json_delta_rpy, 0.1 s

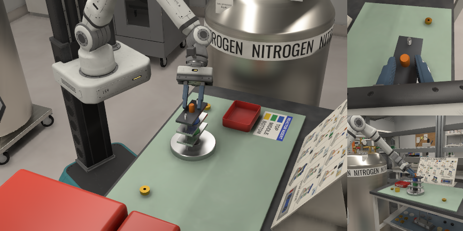R 681 -21 167, 48 -59 -64, -77 -63 0, 34. Base. Camera 1519 -741 900, -65 50 -57, 64 77 -5

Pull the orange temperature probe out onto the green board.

{"arm": {"grip": 0.08}}
